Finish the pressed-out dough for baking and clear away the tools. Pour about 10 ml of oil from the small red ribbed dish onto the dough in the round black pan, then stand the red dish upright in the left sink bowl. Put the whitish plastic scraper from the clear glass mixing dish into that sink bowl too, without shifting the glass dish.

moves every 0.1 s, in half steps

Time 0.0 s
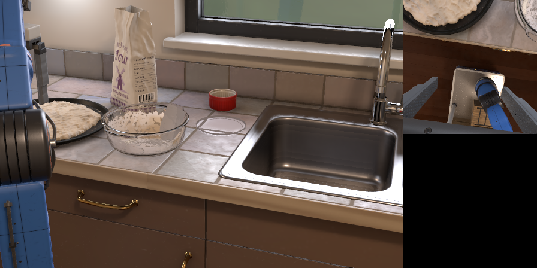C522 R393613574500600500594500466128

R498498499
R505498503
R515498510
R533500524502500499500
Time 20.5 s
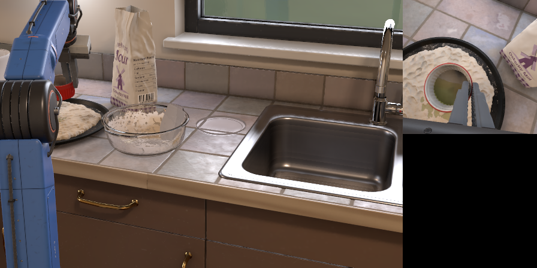C522 R406633662496588547600505500007

R590456458482510501500
R597458458488512501500
R599460459496512499500
R601460461499514498500
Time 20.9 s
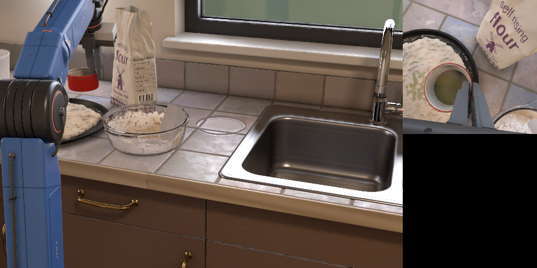C522 R428624653498593538599505491007

R602462463500514500500
R602464465500514500500
R603466467499516498500
R603468469499516498500
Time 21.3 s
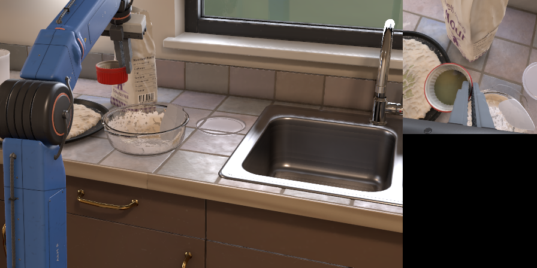C522 R450617646502593538598505481007

R604472471502516499500
R606472470502516499500
R606474470499516498500
R606478472499518498500
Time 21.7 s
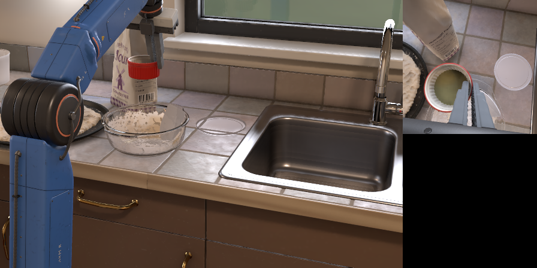C522 R471612641506592538596506472007

R606480472499518498500
R606482472499518498500
R607486474499518498500
R607492476500518500500
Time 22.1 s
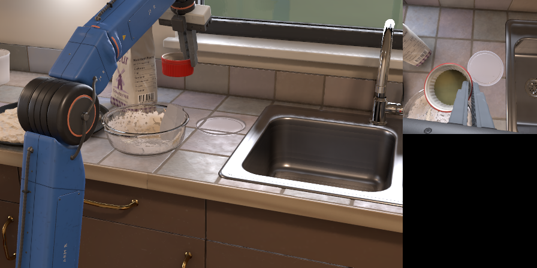C522 R497609635511593536591505458007

R608494478500516500500
R608500480499516498500
R606504480501516498500
R605510481501516498500
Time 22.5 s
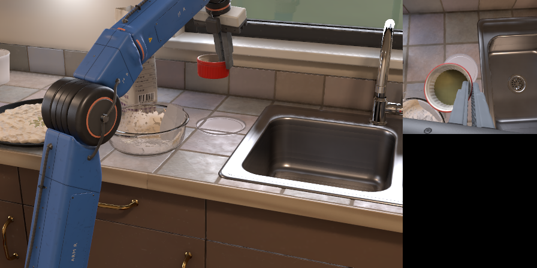C522 R521610631516593534585505448007

R605516483500516500500
R604524485500516500500
R602532486499516498500
R596538487499516498500
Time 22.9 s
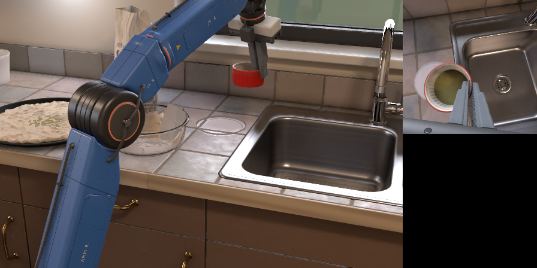C522 R544616628519593532578505438007

R593546490501514498500
R587558494502512499500
R581564495500512500500
R574572499500512500500
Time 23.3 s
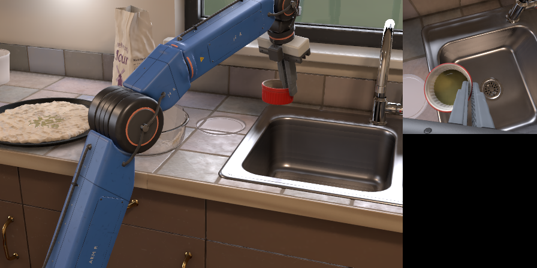C522 R563629626522593530572505431007

R565578502499512498500
R554584502499510498500
R547590504502508499500
R539594506502506499500
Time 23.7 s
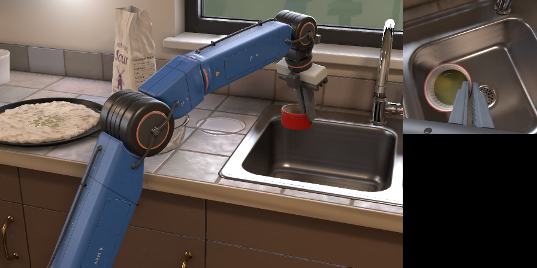C522 R577649627525593528566505425007

R531598508500504500500
R523600508
R517600508
R510596508
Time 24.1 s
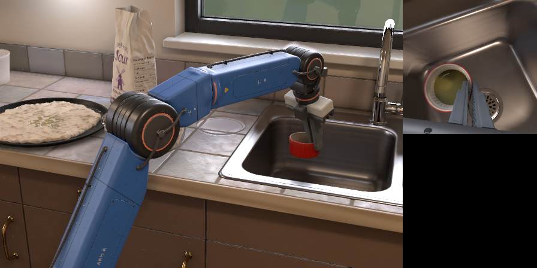C522 R583671629526593527565505424007

R506590507
R501576504
R499560502
R498544501
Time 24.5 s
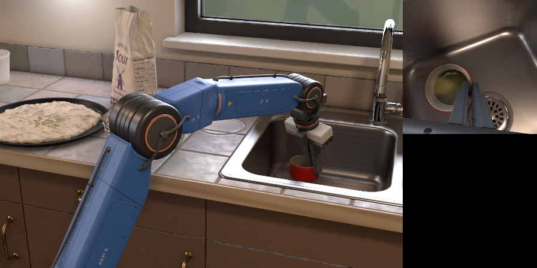C522 R584689631526593527565504424007

R498532499
R498520499
R498512499
R498506499
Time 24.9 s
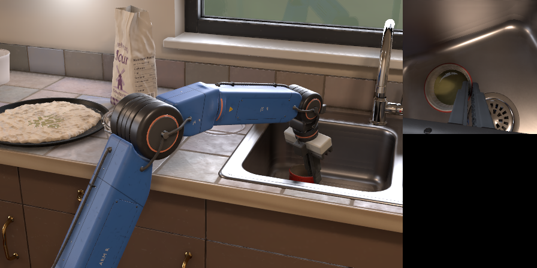C522 R584696631526593527565504424007

R498502499
hold
R498502501
hold
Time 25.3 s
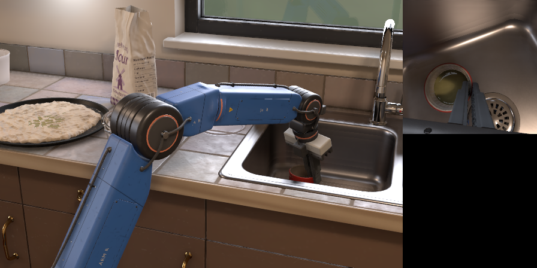C522 R584696631526593528565505424007

hold
hold
hold
hold
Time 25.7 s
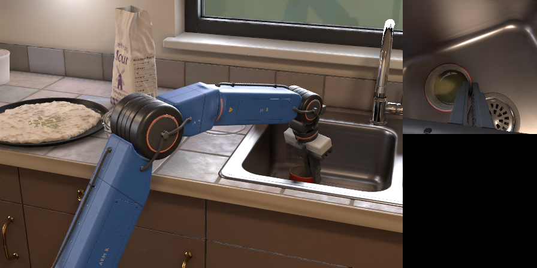C522 R584696631526593528565505424007

hold
hold
hold
R498502499
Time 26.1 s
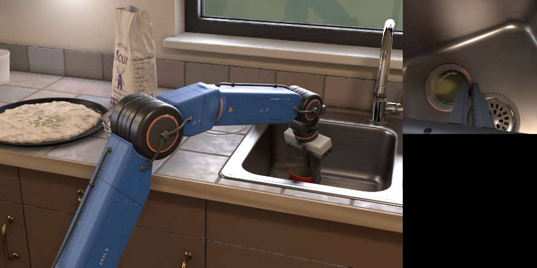C522 R584696631526593528565505424007

R498502499500500500531
hold
R498500499
hold
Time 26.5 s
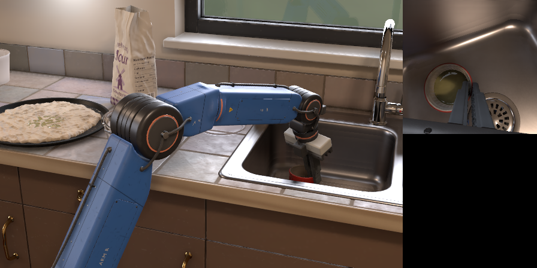C522 R584696631526593528565505424007

hold
hold
hold
hold
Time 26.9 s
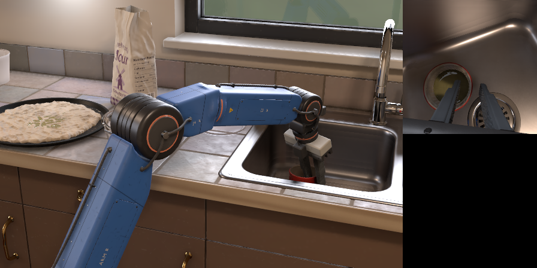C522 R584697631526593528565505424038

hold
hold
hold
R496494501
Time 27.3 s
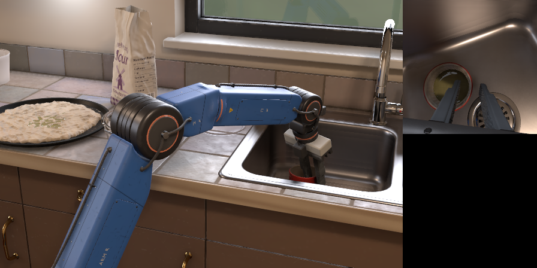C522 R584697631526593528565505424038

hold
hold
R498494499
hold
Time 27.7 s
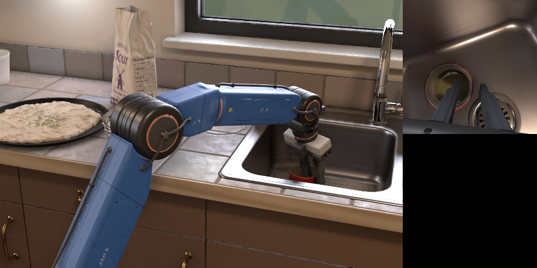C522 R584697631526593528565505424038

hold
hold
hold
R497482497
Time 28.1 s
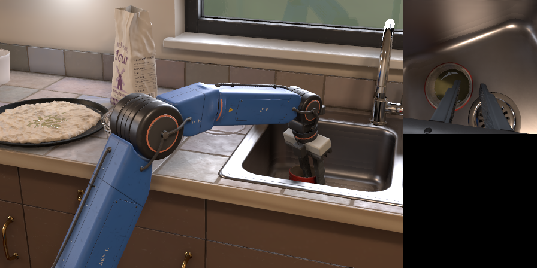C522 R584697631526593528565505424038

R495466495
R490444492
R487426489
R480406487
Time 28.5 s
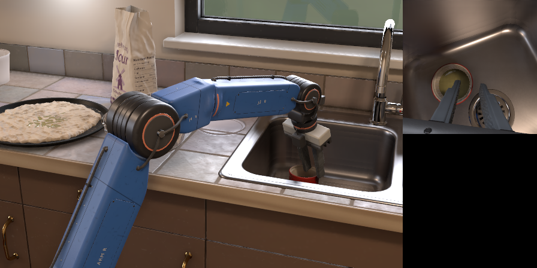C522 R582687629526593528565505424038

R473394484499500502540
R464388482495502503540
R461392484493502506540
R453394486493502506540
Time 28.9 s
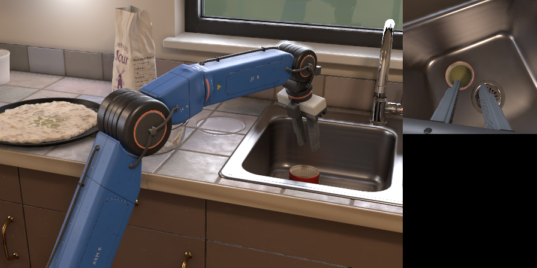C522 R576664626524594525564504424042

R448396485493502506540
R439400487494500508530
R432406487492500508500
R425412491492502508500
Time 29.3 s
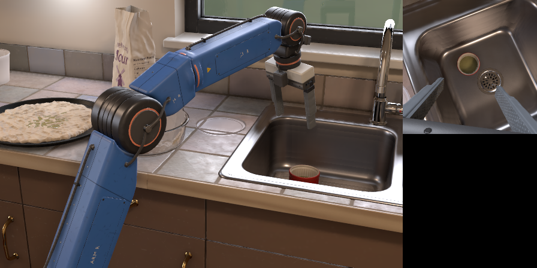C522 R563644623519596520564503423103

R417416493492502508500
R412424494492502510500
R404430496490502511500
R400438497490502511500
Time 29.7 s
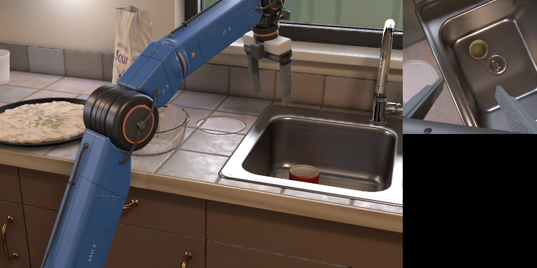C522 R545628622513598513562502422103

R395446501492502508500
R391456502492502508500
R388464505492502510500
R386476505492502510500
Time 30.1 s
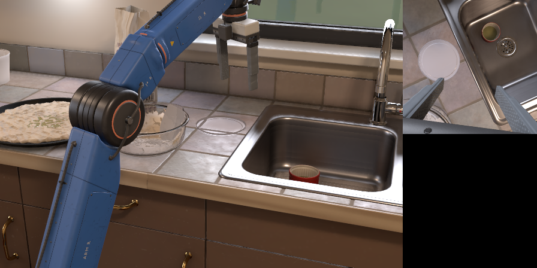C522 R522619622507599507561501420103

R384484506492500508500
R384494508494500508500
R387504509494502508500
R389516509496502507500
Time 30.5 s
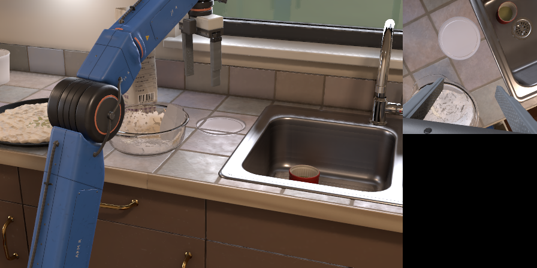C522 R498618623503600502560500420103

R392532508497500505500
R408544505499500502500
R429554504
R457548501
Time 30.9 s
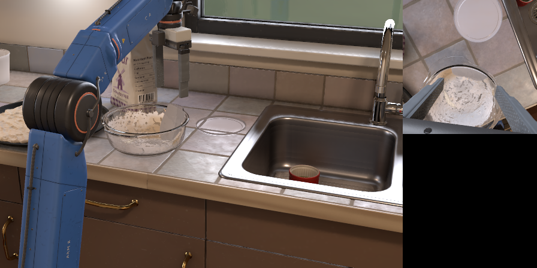C522 R479627625501600500560499420103

R479532499
R493514498
hold
hold
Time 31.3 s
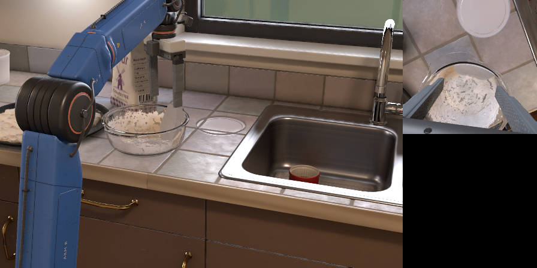C522 R476632625500600500560500420103

hold
hold
hold
hold
